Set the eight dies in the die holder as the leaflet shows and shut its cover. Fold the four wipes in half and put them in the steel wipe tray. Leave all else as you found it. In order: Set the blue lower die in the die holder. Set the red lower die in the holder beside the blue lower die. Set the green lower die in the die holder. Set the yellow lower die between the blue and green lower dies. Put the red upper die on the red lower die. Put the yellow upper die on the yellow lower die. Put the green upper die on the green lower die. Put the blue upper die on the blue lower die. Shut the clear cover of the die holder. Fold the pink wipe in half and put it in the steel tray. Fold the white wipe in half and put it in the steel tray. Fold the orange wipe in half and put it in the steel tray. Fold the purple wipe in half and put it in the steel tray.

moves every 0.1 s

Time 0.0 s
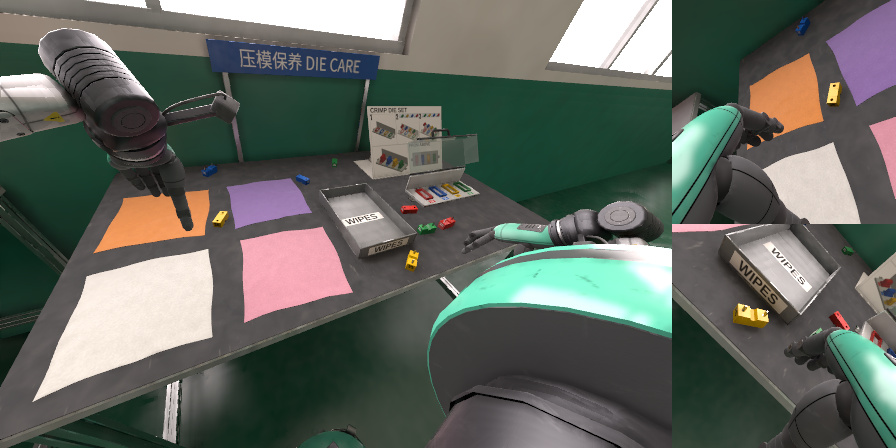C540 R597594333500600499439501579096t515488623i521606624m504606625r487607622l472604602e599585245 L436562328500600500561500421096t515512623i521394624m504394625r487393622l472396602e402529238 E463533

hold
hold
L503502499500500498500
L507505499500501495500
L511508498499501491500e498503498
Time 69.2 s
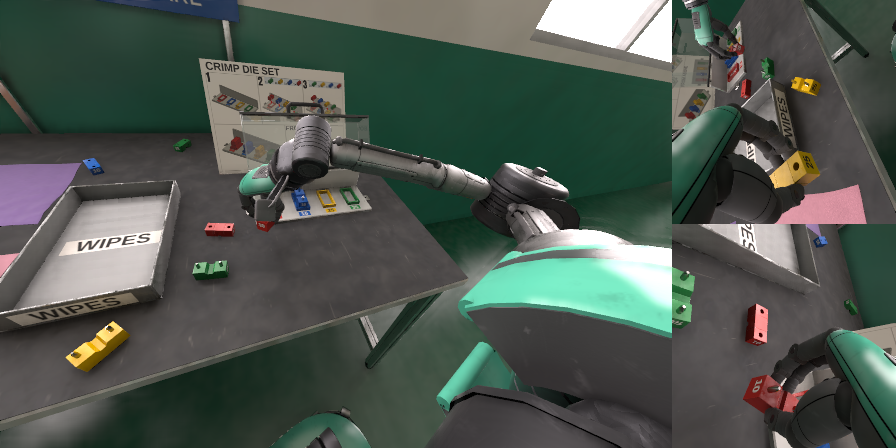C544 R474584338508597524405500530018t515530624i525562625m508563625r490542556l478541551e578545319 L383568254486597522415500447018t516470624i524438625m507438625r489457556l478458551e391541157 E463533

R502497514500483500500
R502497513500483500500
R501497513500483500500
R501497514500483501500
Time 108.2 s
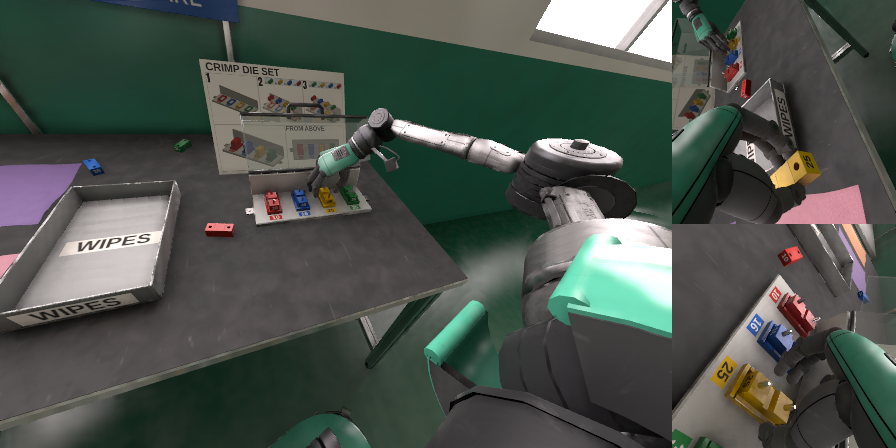C544 R504592378489597520408497461048t515515625i524578625m506578625r490539565l478539559e583533317 L383568254486597522415500447018t517471624i525438625m508438625r489457556l478458551e391541157 E463533

R501479496i500502500r500501501l500500501
R503476491r500501501
R500478486500505500500
R495484483500510500500
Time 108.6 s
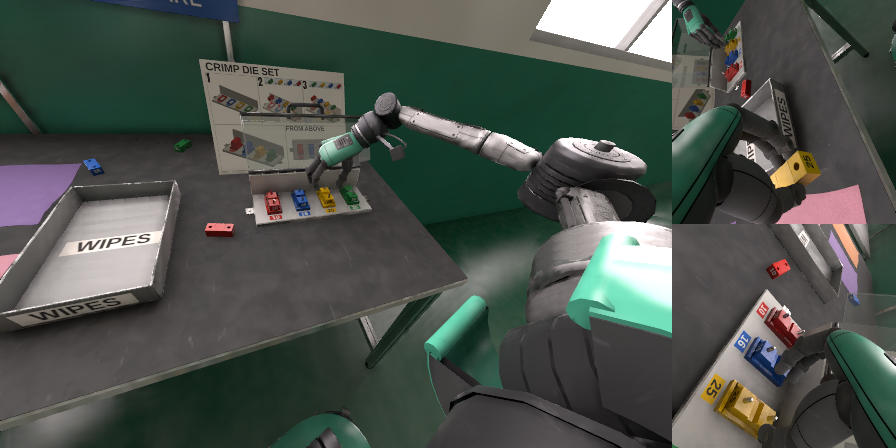C544 R504583374490597521406497466050t515514625i524579625m507579625r490540566l478539560e586532315 L383568254486597522415500447018t517471624i525438625m508438625r489457556l478458551e391541157 E463533

R490492482500513499500
R487497482500515499500
R486500482500516499500
R486500482501516500500
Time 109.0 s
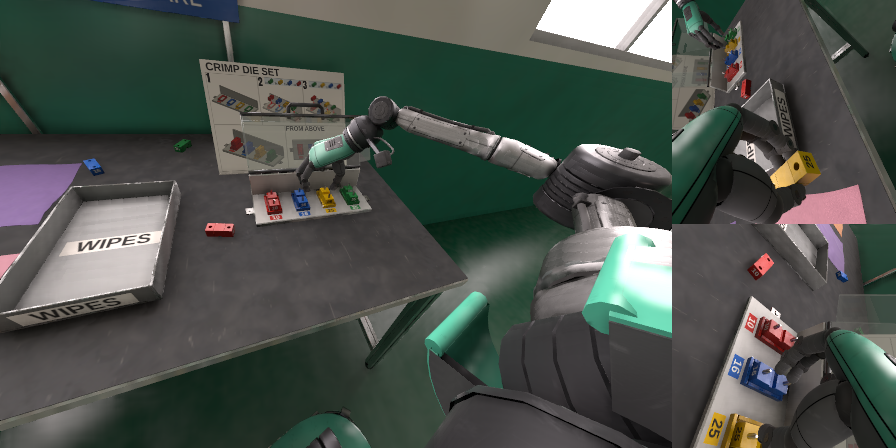C544 R499582367496597523401499487050t515514625i524579625m507579625r490541566l478539560e591532312 L383569254486597522415500447018t517471624i525438625m508438625r489457556l478458551e391541157 E463533

R485499482501516500500
R485499482500517500500
R485500482500517500500
R486500482500516500500e499495502
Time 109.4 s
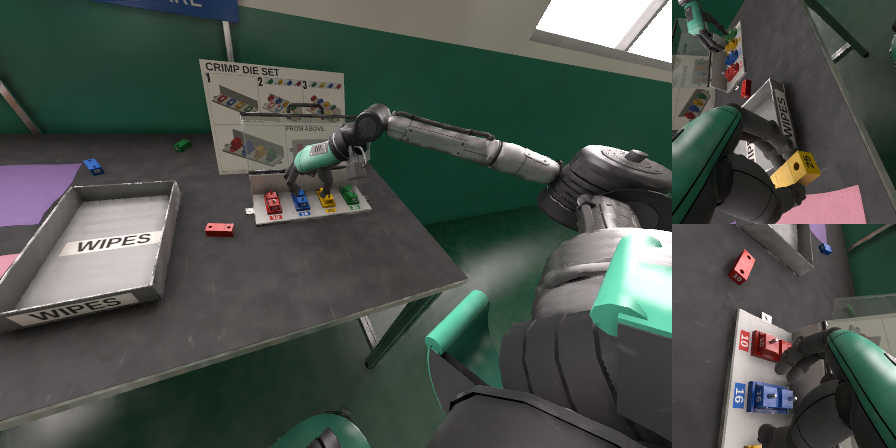C544 R493582359502597524401499511050t515514625i524579625m507579625r490541566l478539560e592532311 L383568254486597522415500447018t517471624i525438625m508438625r489457556l478458551e391541157 E463533

R486500482501516500500e495493504
R485499482501517500500
R485500482500517500500
R485499482500517500500
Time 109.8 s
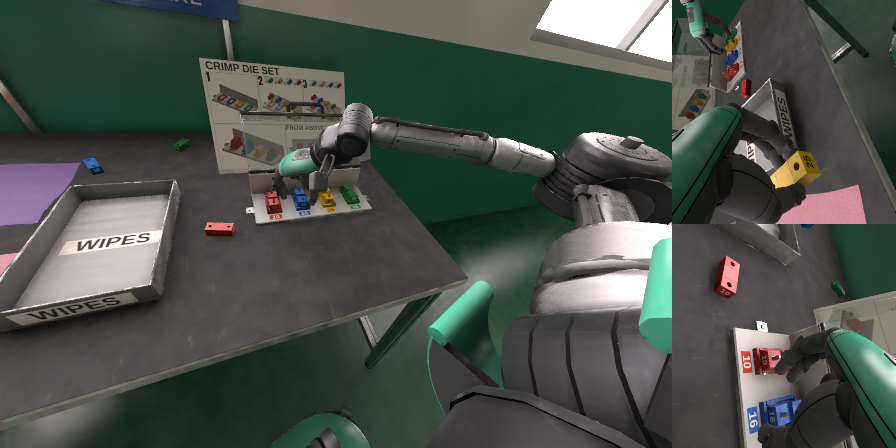C544 R487582352508597523406499535050t515514625i524579625m507579625r490541566l478539560e589529313 L383568254486597522415500447018t517471624i525438625m508438625r489457556l478458551e391541157 E463533

R486500482500517499500 Li496520492m497516493
R485500482500517499500
R484500485500516500500
R483500488500516500500
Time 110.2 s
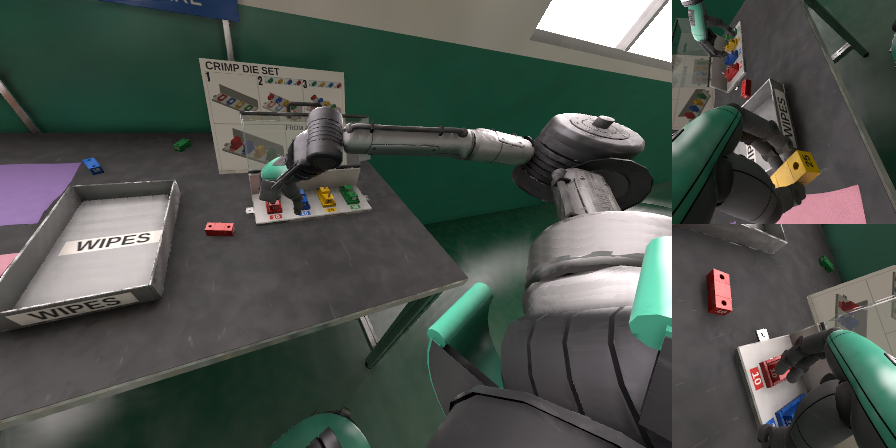C544 R481582345514597521417500556050t515514625i524579625m507579625r490541566l478539560e581526318 L383568254486597522415500447018t517470624i524438625m505438625r489457556l478458551e391541157 E463533

R481500492500517500500
R479501496500517500500
R478501498500516500500e462488511
R478501499500516500500 Lt503462482i496521491m500517492
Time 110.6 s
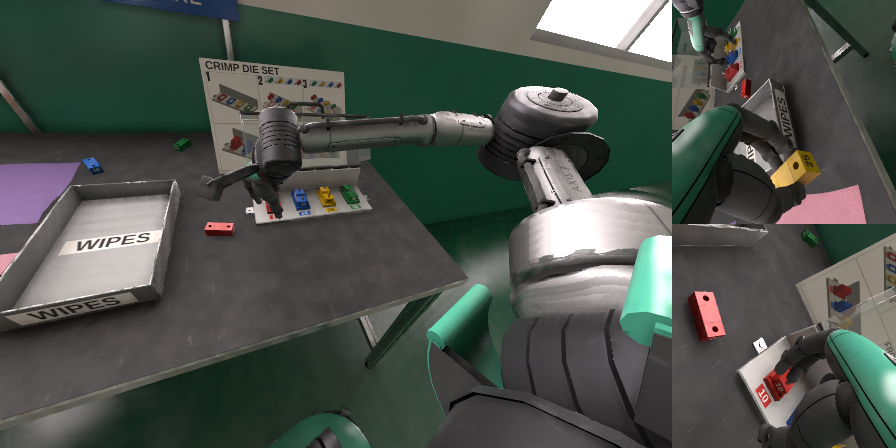C544 R472582343519597517433500574050t515514625i524579625m507579625r490541566l478539560e566521323 L383568254486597522415500447018t517470624i524438625m505438625r489457556l478458551e391541157 E463533

R478500499500516500500
R479501498500516500500
R479500498500516500500
R479501498500516500500
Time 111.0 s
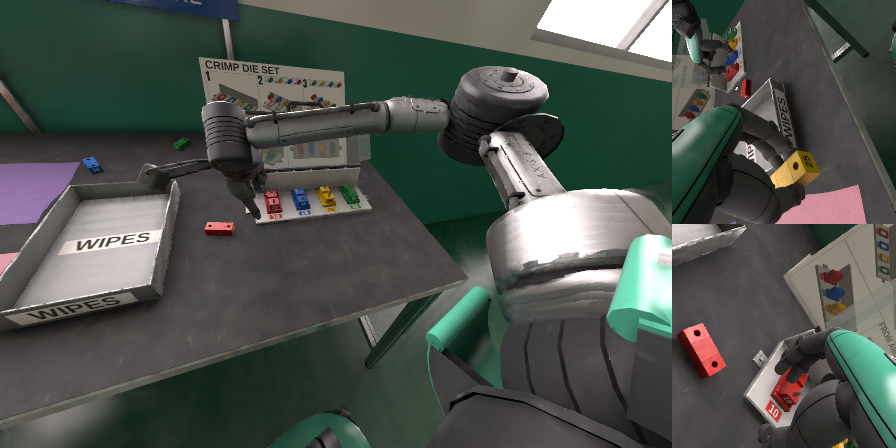C544 R463582342523597512453500588050t515514625i524579625m507579625r490541566l478539560e550519325 L383568254486597522415500447018t517470624i524438625m507438625r489457556l478458551e391541157 E463533

R479501498500516500500
R478501498500517500500
R479501498500517500500
R479502498501516500500e463499493
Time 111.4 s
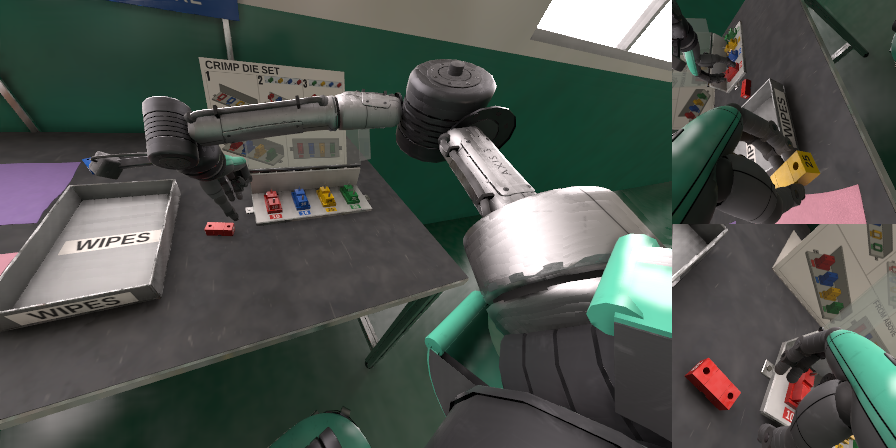C544 R455583341525597506476500597050t515514625i524579625m507579625r490541566l478539560e534520324 L383568254486597522415500447018t517470624i524438625m507438625r489457556l478458551e391541157 E463533

R478505496501514500500
R479510494500511500500
R483515493500506500500
R487516493
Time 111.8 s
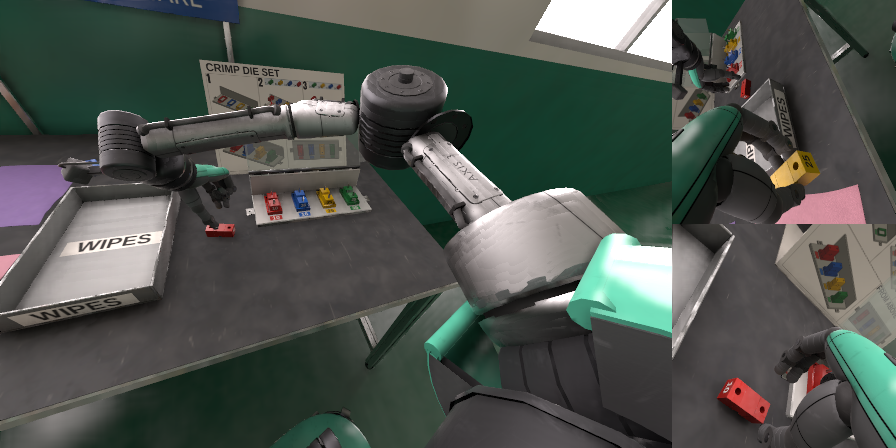C544 R446589339526597503489500599050t515514625i524579625m507579625r490541566l478539560e521522322 L383569254486597522415500447018t516470624i524438625m507438625r489457556l478458551e391541157 E463533

R493510496
R498503498
hold
hold
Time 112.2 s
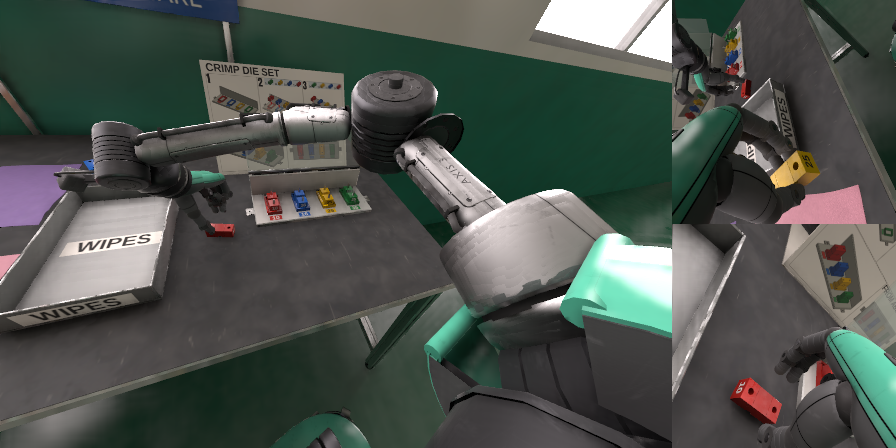C544 R445591338526597503489500599050t515514625i524579625m507579625r490541566l478539560e519524321 L383569254486597522415500447018t516470624i524438625m507438625r489457556l478458551e391541157 E463533

R501504500
R501509500
R501513500
R501515500
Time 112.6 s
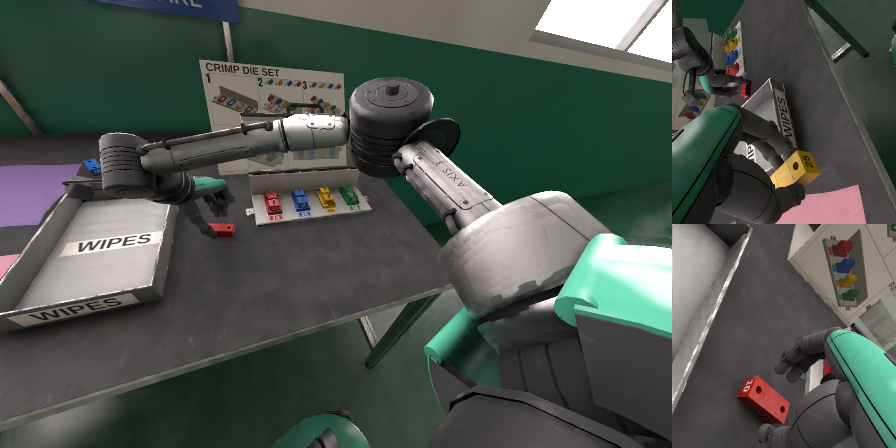C544 R445595338526597503489500599050t515514625i524579625m507579625r490541566l478539560e518526321 L383569254486597522415500447018t516470624i524438625m507438625r489457556l478458551e391541157 E463533

R501513500 Lt502462482
R501509500
R501504500
hold
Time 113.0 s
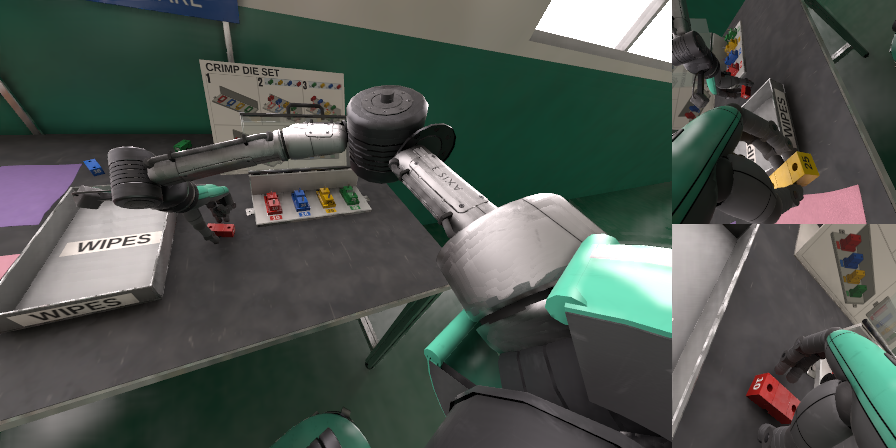C544 R445598338526597503489500599050t515514625i524579625m507579625r490541566l478539560e518528321 L383569254486597522415500447018t515470624i524438625m507437626r489457556l478458551e391541157 E463533

hold
hold
Rt500505500i500495500m500495500
hold
Rt500505500i500495500m500495500
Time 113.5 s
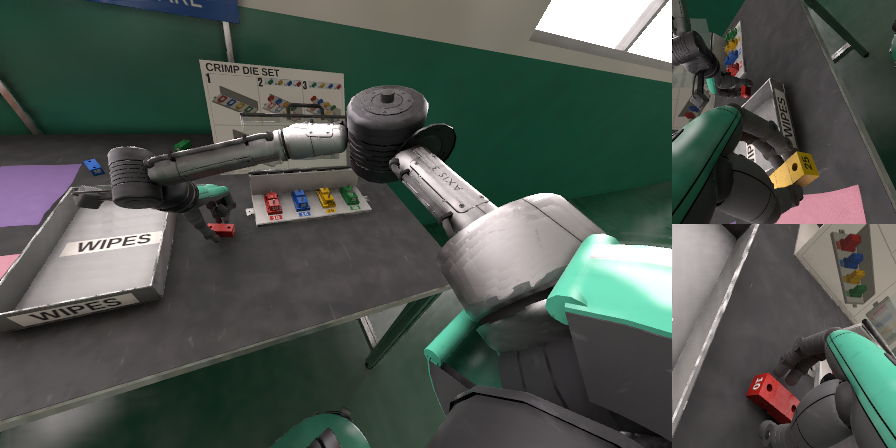C544 R445598338526597503489500599042t515518625i524575625m507575625r490541566l478539560e518528321 L383569254486597522415500447018t515470624i524438625m507437626r489457556l478458551e391541157 E463533

Rt500505500i500495500m500495500
Rt500504500i500495500m500495500
Rt500504500i500495500m500495500
Rt500505500i500495500m500495500
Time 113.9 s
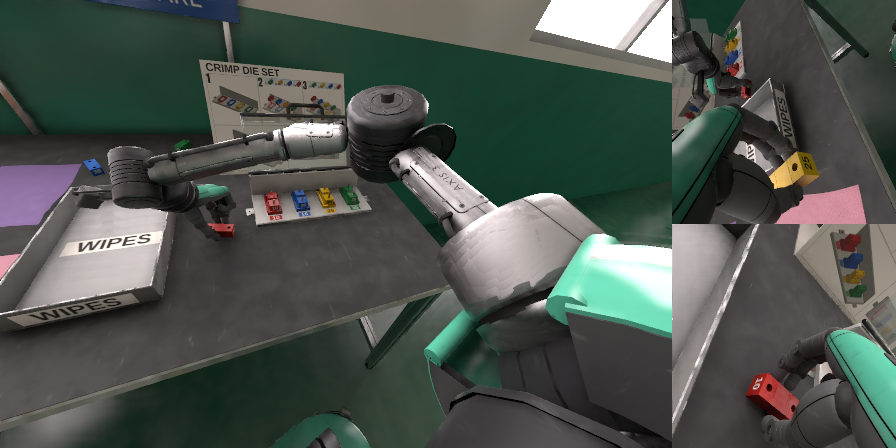C544 R445598338526597503489500599032t515523625i524569625m507569625r490541566l478539560e518528321 L383569254486597522415500447018t515470624i524438625m507437626r489457556l478458551e391541157 E463533

Rt500505500i500495500m500495500
Rt500505500i500495500m500495500
Rt500505500i500495500m500495500 Lt505462482i497520492m499518491
Rt500505500i500499500m499500500
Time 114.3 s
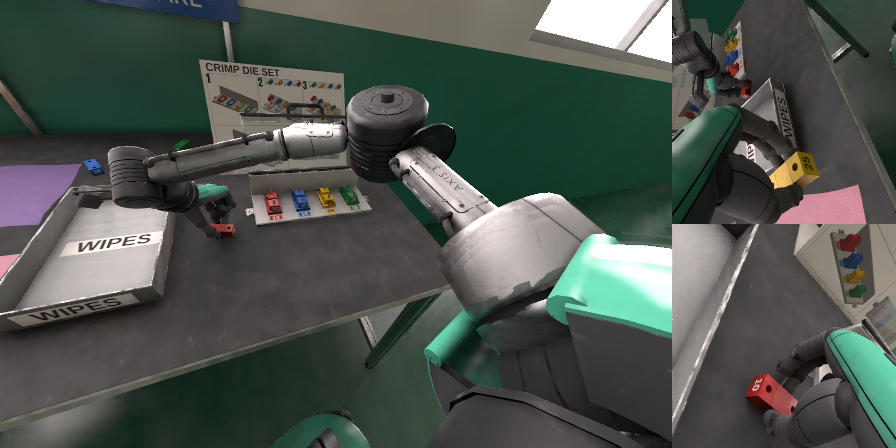C544 R445598338526597503489500599022t515528625i524565626m507565626r490541566l478539560e518528321 L383569254486597522415500447018t515470624i524438625m508437626r489457556l478458551e391541157 E463533

Rt500501500i500499500m500499500
Rt501515496i499492498m499492497r500500499l501500499
Rt503528489i498484495m499485493r500500497l501500497
Rt505538482i497479492m499480490
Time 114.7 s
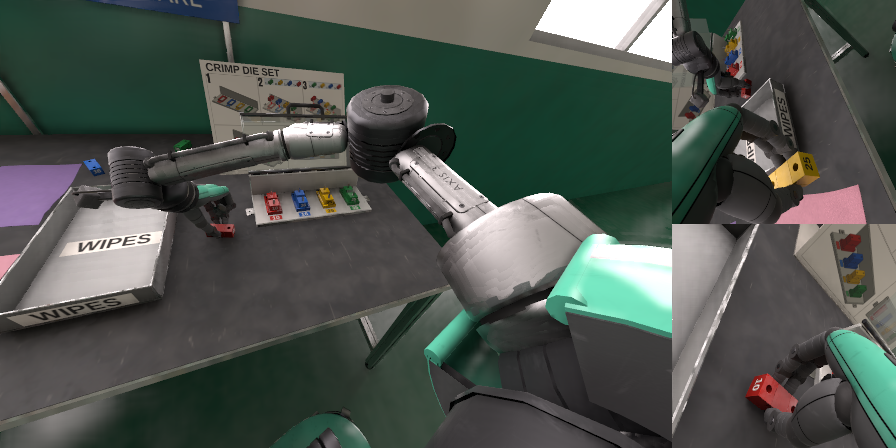C544 R445598338526597503489500599019t515530625i524564626m506564625r490541565l479539559e518528321 L383569254486597522415500447018t515470624i525438625m509437626r489457556l478458551e391541157 E463533

Rr500500497
Ri496479492m499480491r500500497l500500498 Lt506462482
Rl500500498
Rr499500497l501500498
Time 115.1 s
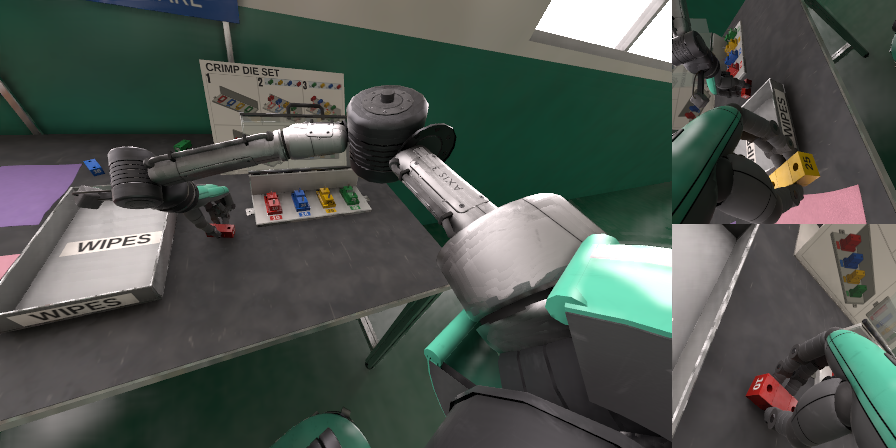C544 R445598338526597503489500599018t515531624i524563626m504563625r491540561l479539556e518528321 L383569254486597522415500447018t515470624i525438625m509437626r489457556l478458551e391541157 E463533

Rt504537482r499500497l501501498
hold
R500493500r500501497l500500498
R501481500l500500498e502489500 Lt507462482
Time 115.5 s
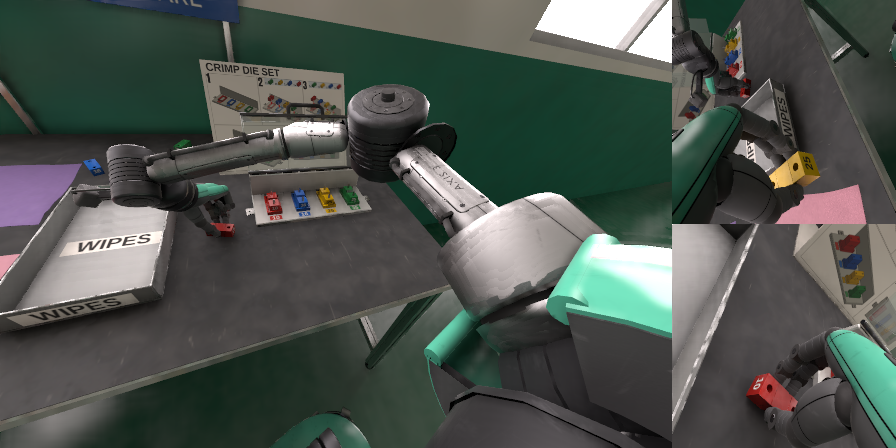C544 R445596338526597503488500599018t515531624i523564626m504563625r490541558l479540553e518527321 L383569254486597522415500447018t515470624i525438625m509437626r489457556l478458551e391541157 E463533

R501472500500499500500e505484500
R503468500500496500500e509484501
R505473501500492500500t503537482r500501499l500501499e516487503
R508486503500487500500e520491505
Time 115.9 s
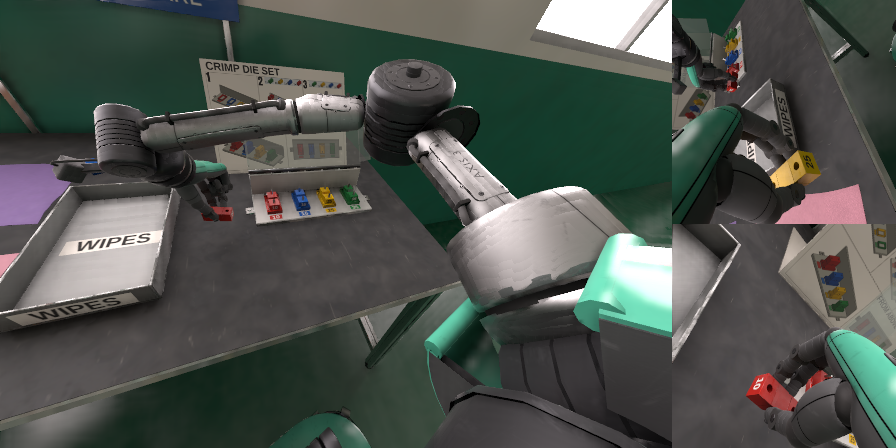C544 R447585339525597505480500598018t515531624i523564626m504563625r490542556l478541552e522521322 L383568254486597522415500447018t517470624i525438625m509437625r489457556l478458551e391541157 E463533

R509495504500484500500
R510498504500483500500r499502499l500501499
R510498504500483500500
R511498504500483500500
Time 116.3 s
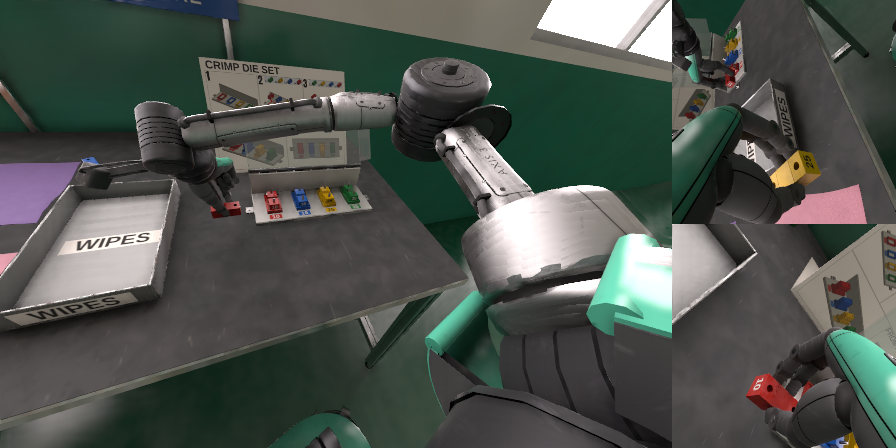C544 R451584341523597511457500590018t515531624i523563626m504563625r490543555l478542551e533519324 L383568254486597522415500447018t517470624i525438625m509437625r489457556l478458551e391541157 E463533

R511498504500483500500
R510497504500483501500
R510497505500483501500e526498501
R510497505500483500500
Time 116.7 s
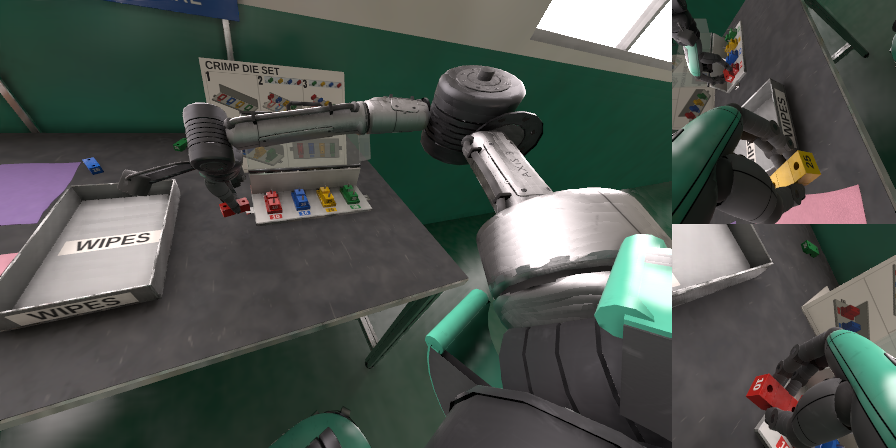C544 R454584343520597516438500578018t515531624i523563626m504563625r489543555l478542551e544520325 L383568254486597522415500447018t517470624i525438625m509437625r489457556l478458551e391541157 E463533

R510497504500483500500
R511499503500483500500 Lm496519490
R510498504500483501500
R510498505500483501500t502537482
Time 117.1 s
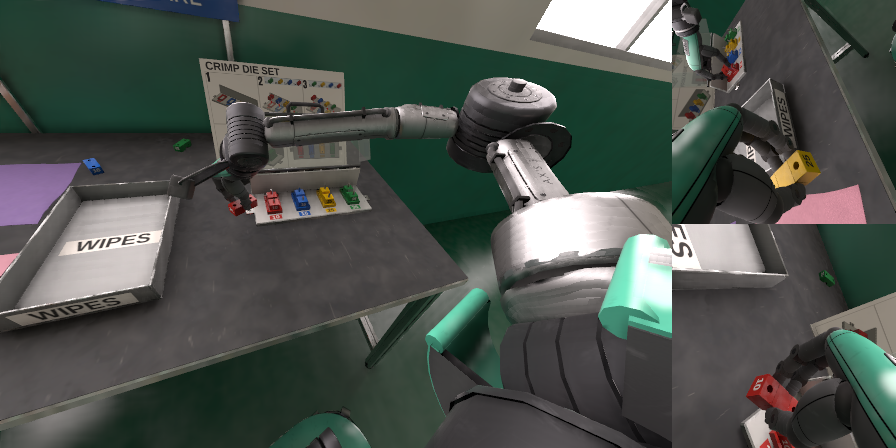C544 R459583345514597521418499558018t515531624i523563626m504563625r489543555l478542551e555521325 L383568254486597522415500447018t518470624i524438625m504438625r489457556l478458551e391541157 E463533

R511497504500483500500
R511497504500483500500
R510497505500483500500e522500495 Lt503462482m501516492
R510498505500483500500
